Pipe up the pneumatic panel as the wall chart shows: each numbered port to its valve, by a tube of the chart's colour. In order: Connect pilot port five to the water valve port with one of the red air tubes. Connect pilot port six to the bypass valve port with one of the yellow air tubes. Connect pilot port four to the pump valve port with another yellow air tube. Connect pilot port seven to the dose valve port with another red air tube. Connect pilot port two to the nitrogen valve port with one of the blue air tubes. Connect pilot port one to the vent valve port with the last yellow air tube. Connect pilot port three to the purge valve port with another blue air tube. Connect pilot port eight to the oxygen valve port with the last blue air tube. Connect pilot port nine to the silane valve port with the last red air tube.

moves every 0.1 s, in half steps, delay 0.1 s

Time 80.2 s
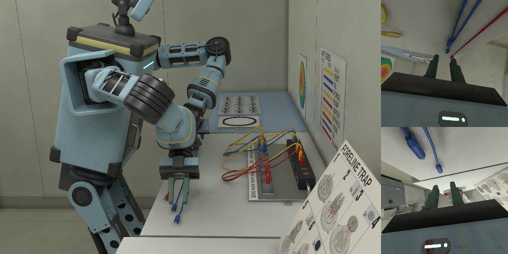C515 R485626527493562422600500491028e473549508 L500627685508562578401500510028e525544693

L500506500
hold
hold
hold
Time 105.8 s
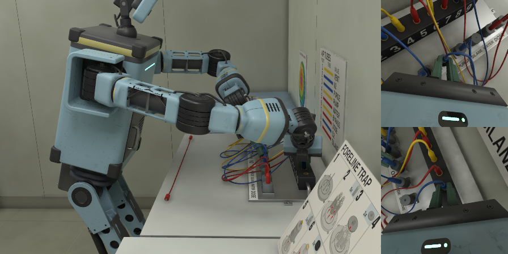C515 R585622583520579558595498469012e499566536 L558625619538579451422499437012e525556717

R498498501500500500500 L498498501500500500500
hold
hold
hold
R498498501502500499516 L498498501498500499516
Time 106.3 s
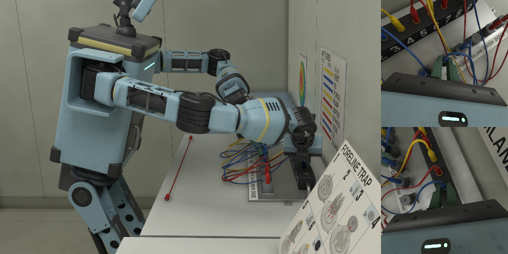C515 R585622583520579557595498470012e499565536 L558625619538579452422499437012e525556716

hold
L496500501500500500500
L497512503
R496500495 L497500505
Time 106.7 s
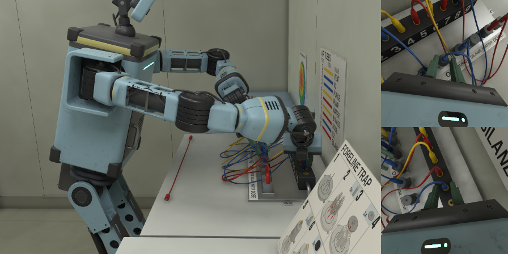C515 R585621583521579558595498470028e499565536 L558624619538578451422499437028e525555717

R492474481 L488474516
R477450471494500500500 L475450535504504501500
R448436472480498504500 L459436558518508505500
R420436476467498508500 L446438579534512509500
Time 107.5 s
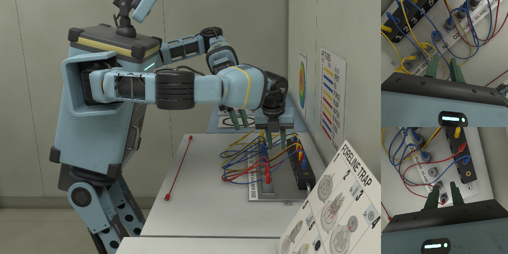C515 R558604575513596526596495473028e488546519 L540607645524595478414511451028e521533729

R380510482448494514500e488464495 L430512615555520517500e488468510
R380506482448496514500e494468502 L430510615555520517500e490472503
R378506482448496514500e505472511 L430508615555520517500e492476500
R378508484448494514500e516476520 L430510615555520517500e497482497
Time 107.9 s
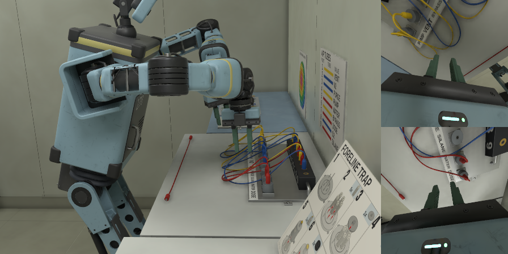C515 R532605571504599488597494479028e484538517 L524608670512598514406516471028e518525733

R378512484448496515500e528482529 L430512615555520515500e500490492
R378520482448496515500e539494540 L432518616555520515500e505500488
R380534484448496514500e551512554 L439530618553518516500e510516484
R385550484450496513500e562536567 L444544619551518516500e517534480
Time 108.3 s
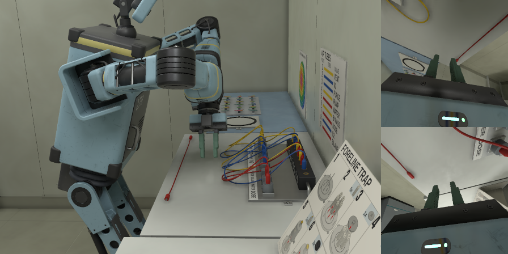C515 R505609567496587451599496484028e489534522 L509612695506587550401512491028e517523732

R387554486454496514500e565556577 L444548615548518515500
R395556490462496511500e562552588 L444548598541514513500
R408552494471498509500e550552583 L445544573531512507500
R432544497483498505500e530552560 L454540547520508504500
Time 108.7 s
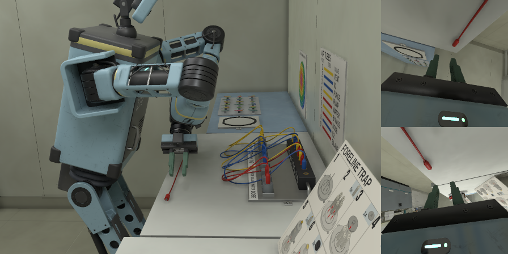C515 R482621564492566426599499488028e502544539 L497622717506567574400503506028e521533728

R460542499493500504500 L470542524
R484532501 L490532507502500501500e504542499
R496518501 L498518501
R500506500498500501500
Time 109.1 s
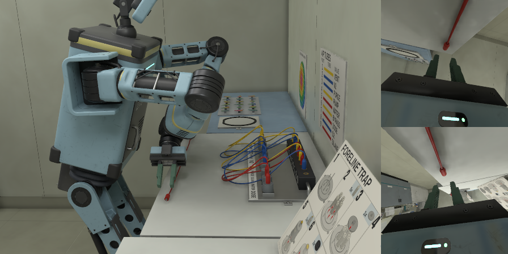C515 R474629564490562422599500488028e507553548 L491629722507562578400500508028e524544724

L500500500
hold
hold
R502512501502500501492 L502512501500502500492e499514502
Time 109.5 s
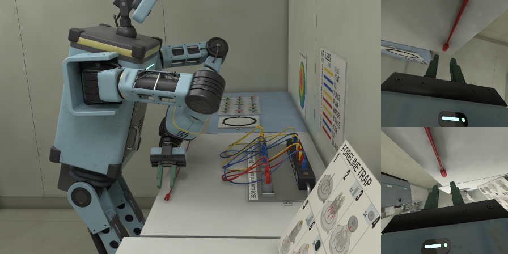C515 R474629564490561421599500488028e507554548 L491629722507562578400500508028e524545724

R507526502 L505524503e498528507
R506530500 L503528503e498530507
R502528501 L502526501500502500500e499528502
R501524502 L502522499e500524500
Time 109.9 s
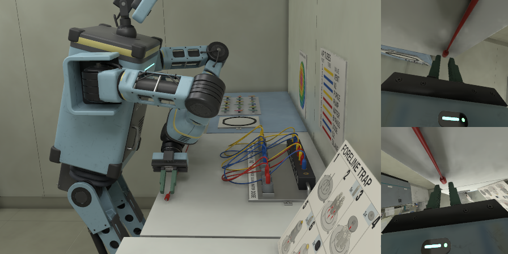C515 R475633564490562422599501488020e507557548 L492634723507562578400500509020e524550726

R498520501 L500520500e500520500
R500510500 L500512500
hold
hold
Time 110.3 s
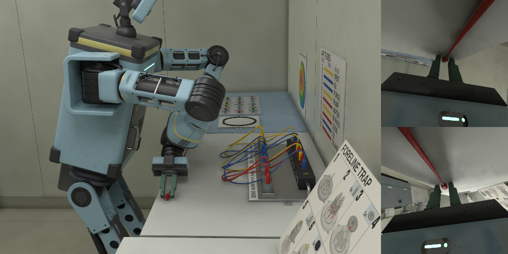C515 R475637564490562422599500488020e507560549 L492637723508561579400500510020e524553725

R500502500500500500480 L500504500500500500480
hold
hold
hold
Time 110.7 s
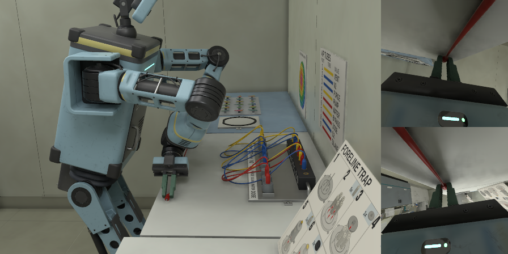C515 R476637564491561422599500488012e507560550 L492637723508561579400500510012e524554725

R500498500 L502500499
R508482500504500499500 L508482493498500499500
R525460499505500494500 L524462482495500497500
R559444495505500490500 L554448465493500492500
R590442488508498485500 L581444449490500486500
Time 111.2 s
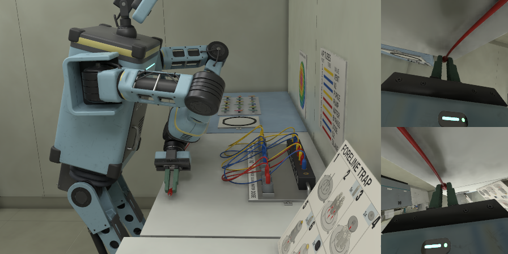C515 R480631564492564423599498488012e507555547 L496632720509563577401502510012e524549726

R603440480516496476500 L592444431483502478500
R601440476520496469500 L592446416479502471500
R598444473522496462500e442426432 L589452407475502466500
R596450471525494459500 L585458401473504464500
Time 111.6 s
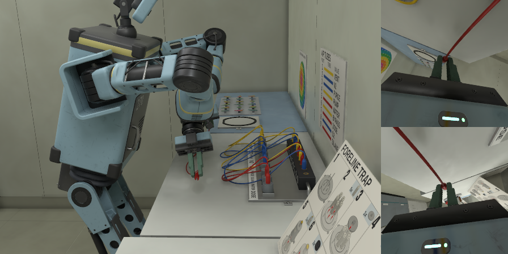C515 R502618560507573432597480489012e499537535 L516620704522570568403522509012e523535725

R593452470529494456500 L579464393470504461500
R589456469530494453500e410508408 L573468387467504458500e505480448
R585458470532492455500e401540404 L566466380464504456500e504484444
R580462474536492458500e403540420 L557466377461502460500e503492447
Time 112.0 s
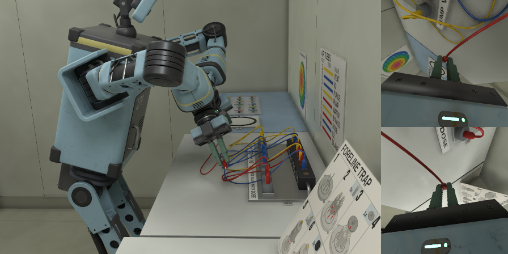C515 R522607553535579450587452485012e482530517 L534612680546573550414552502012e523529715

R576464483539492461500 L545468372458502464500e502498445
R567470495543490468500 L528474369455504469500e502504443
R546476507546486478500 L498474367453504474500e501510441
R526484517546482486500 L471476369450502479500e501514441
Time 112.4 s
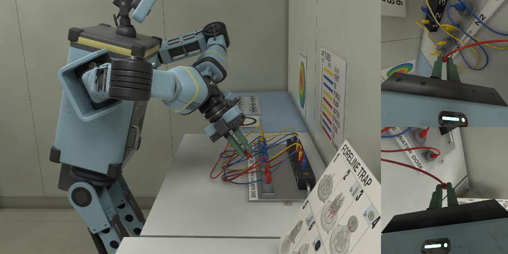C515 R537599550558578478573438474012e463537503 L542605652565571527431570484012e524528703

R523494529548480494500 L459482370448502488500e500520444
R532500536549480502500 L464482373448504495500e498520452
R561502542547478511500e523508506 L489484378449504503500e501524468
R587504545544480516500e560518520 L514488385451504510500e504530486
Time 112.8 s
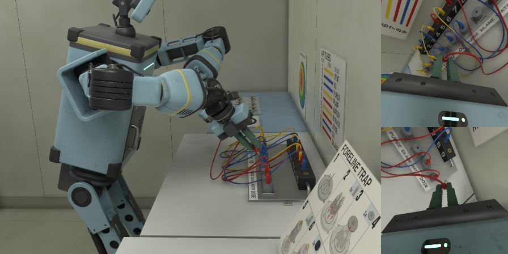C515 R542598555562578510575445465012e453540499 L535601626571570502436566461012e524532690

R598500550539482520500e587530533 L526488398453504518500e507534502
R598496554535484525500e602528547 L526486411455504524500e506534515
R586502558530486531500 L524494432461504530500e509538524
R575498557524488530500 L521496452467504535500e509536531
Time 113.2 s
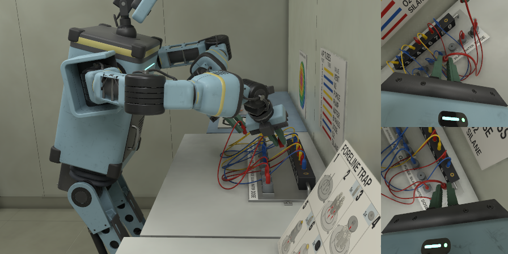C515 R565597567543578544589472463012e470545506 L539598601560575472427536442012e525539689

R566504547517490530500 L523506464471504536500e507538531
R561512523512492526500 L540520467477504528500
R556526498510494520500 L557536468481504520500
R539548484508498512500 L555554473488502514500
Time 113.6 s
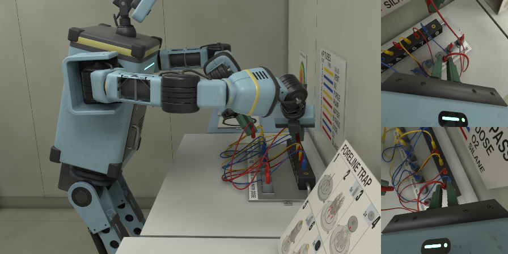C515 R579599576522579557595496468012e491549522 L547600593541579455421506439012e526547694

R523562480504500505500 L541570484
R509564483 L521570492
R502552491 L508556498e498528492
R501530498 L502534501500500500500e499512496
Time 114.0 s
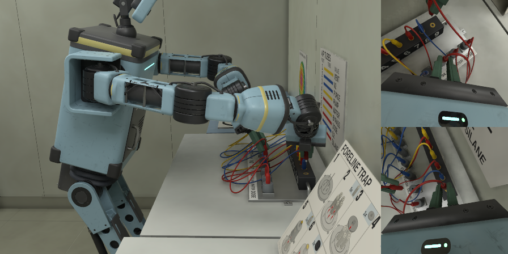C515 R584611572519578559595501469012e498558531 L554614589537579451420500439012e525558692

R499516498
L501502502
hold
R500500500 L500502500
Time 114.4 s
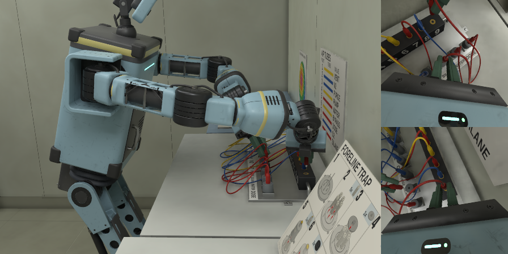C515 R584614572519578559595500469012e498560532 L554617590537579451420500439012e525559691

hold
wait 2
R501508502 L501510502501500502500
R499518502498500499500 L501520504499500502500
R499522502 L501524504499500502500
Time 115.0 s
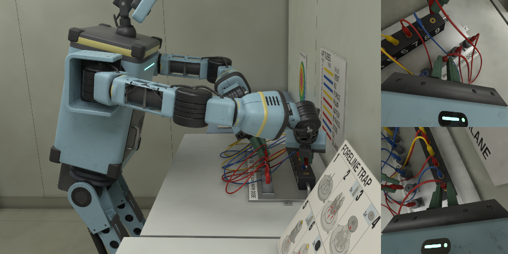C515 R584615572519578559595500469012e498560532 L554617590537579452421500439012e525560691

R500520500 L501522502
R500520500 L500520500
R498520501e501502504 L499518498501500502500
R499522498498500501500 L500520500502500501500
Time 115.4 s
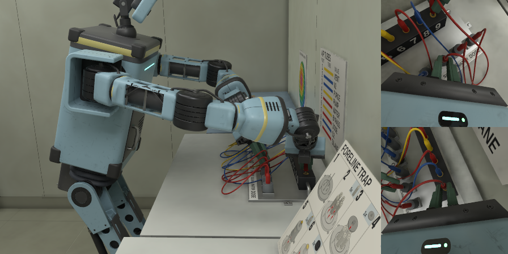C515 R584620573519579558595499469012e498563533 L555623590536580451421499439012e525563691

R499528496497500503500 L500524500503500503500
R499526496 L500524500
hold
hold
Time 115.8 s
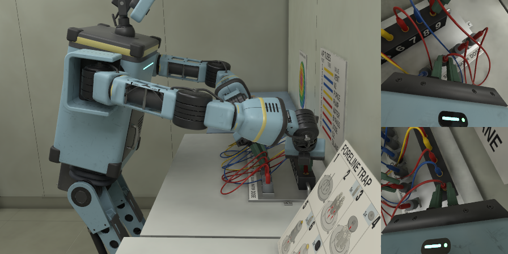C515 R584621573520579558595499469012e498563534 L555624590536579451421499439012e524564691

hold
R497534497495500504500 L500530500506500505500
R496544495493500506500 L501538502508500506500
R496552495 L501546502509500508500
R496554493492498509500 L501550502
